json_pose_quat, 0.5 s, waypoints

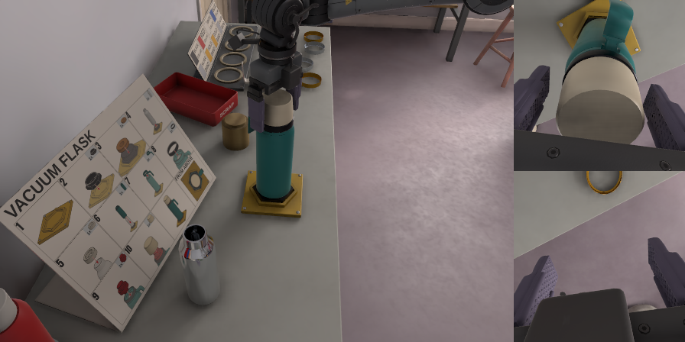R 296 -276 253, 1 0 -100, -54 -84 0, 94. L 546 149 235, 0 1 -100, -80 -59 0, 94. Base. Camera 700 839 738, -12 -72 -68, -99 17 0
{"right": {"position": [0.296, -0.276, 0.253], "rotation": [0.001, -0.959, 0.284, -0.003], "gripper": 0.094}, "left": {"position": [0.546, 0.149, 0.235], "rotation": [0.004, -0.893, 0.450, 0.003], "gripper": 0.094}, "base": [0.000, 0.000, 0.000]}

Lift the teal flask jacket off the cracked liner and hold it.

{"right": {"position": [0.296, -0.276, 0.252]}, "left": {"rotation": [-0.001, -0.549, 0.836, -0.001]}}
